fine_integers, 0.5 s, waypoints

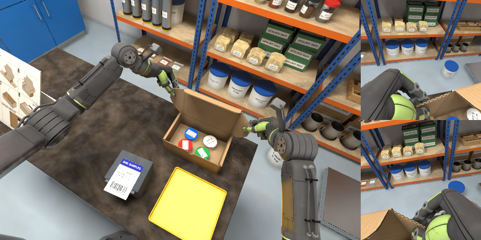R 633 -207 167, 15 64 -75, 89 -41 -17, 2, tips 15 37 125, 24 53 126, 7 54 126, -10 40 66, -21 39 59. L 656 81 166, -14 -64 -76, -98 1 18, 0, tips 15 -38 125, 24 -52 126, 7 -54 125, -10 -40 66, -21 -40 59. Base. Camera 182 -128 702, 55 20 -81, 43 -90 7
63333,-20656,16680,-21865,-12982,-6654,199,1521,3657,12463,2362,5349,12571,655,5362,12575,-993,4041,6620,-2133,3897,5938,65648,8139,16586,18023,-17134,4767,8,1497,-3753,12502,2413,-5166,12573,670,-5356,12549,-990,-3999,6623,-2115,-3958,5949,0,0,0

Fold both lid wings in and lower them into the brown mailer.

63327,-20651,16681,-21928,-12982,-6734,17,1816,5980,11453,2066,4196,12028,548,4113,11954,-992,4041,6242,-2034,3949,5559,64542,7904,16578,20147,-15077,5720,95,1749,-6210,11496,2055,-4022,12117,541,-4438,12006,-986,-3993,6109,-2053,-3965,5502,-22,-10,2
